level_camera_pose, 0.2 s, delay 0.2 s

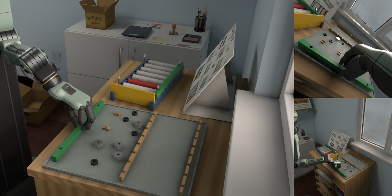R -204 635 920, 7 100 -2, 95 -7 -29, 11, tips 20 41 148, 31 71 150, 8 72 149, -13 48 77. Base. Camera 668, 2 49 87, 100 -4 0
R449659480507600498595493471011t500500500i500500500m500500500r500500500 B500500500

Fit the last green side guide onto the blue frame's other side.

R449648480507600498595493470000t502523492i498489496m499491496r500501495
